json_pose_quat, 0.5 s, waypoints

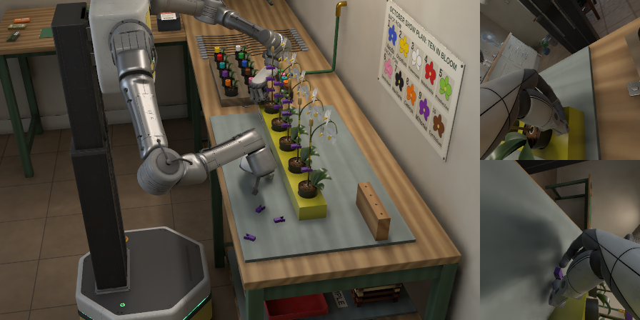R 452 -250 18, 55 45 -71, -64 77 0, 13, tips 16 30 122, 18 72 123, 7 47 80, -11 43 71. L 527 148 64, 11 -17 -98, 87 50 1, 0, tips 19 -46 120, 20 -55 121, 7 -49 67, -11 -47 60. Base. Camera 133 -1901 1163, 12 83 -54, 99 -16 -2
{"right": {"position": [0.452, -0.250, 0.018], "rotation": [0.360, -0.311, 0.870, 0.131], "gripper": 0.013, "thumb": [0.016, 0.030, 0.122], "index": [0.018, 0.072, 0.123], "middle": [0.007, 0.047, 0.080], "ring": [-0.011, 0.043, 0.071]}, "left": {"position": [0.527, 0.148, 0.064], "rotation": [0.092, 0.498, 0.861, -0.047], "gripper": 0.000, "thumb": [0.019, -0.046, 0.120], "index": [0.020, -0.055, 0.121], "middle": [0.007, -0.049, 0.067], "ring": [-0.011, -0.047, 0.060]}, "base": [0.000, 0.000, 0.000]}

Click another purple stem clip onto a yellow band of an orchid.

{"right": {"position": [0.453, -0.250, 0.016], "rotation": [0.361, -0.311, 0.870, 0.128], "gripper": 0.003, "thumb": [0.018, 0.037, 0.122], "index": [0.019, 0.065, 0.124], "ring": [-0.011, 0.044, 0.071]}, "left": {"position": [0.527, 0.149, 0.054], "rotation": [0.092, 0.497, 0.861, -0.049], "thumb": [0.022, -0.073, 0.107], "index": [0.025, -0.032, 0.106], "middle": [0.007, -0.048, 0.068]}, "base": [0.000, 0.000, 0.001]}
